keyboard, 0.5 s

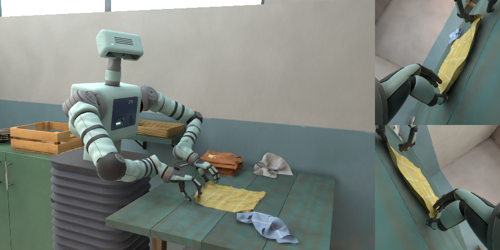R 39 499 1306, 44 87 -21, 88 -46 -6, 27, tips 13 19 105, 18 59 105, 3 59 105. L 125 498 1497, 49 86 -13, -64 45 63, 27, tips 13 -20 104, 18 -59 106, 3 -59 105. Base. Camera 1324, 0 16 99, 100 -3 0

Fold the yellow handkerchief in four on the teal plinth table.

R> a22 r3 w4 i5 j12 x1 L> a16 r3 w14 i2 q1 j14 x1
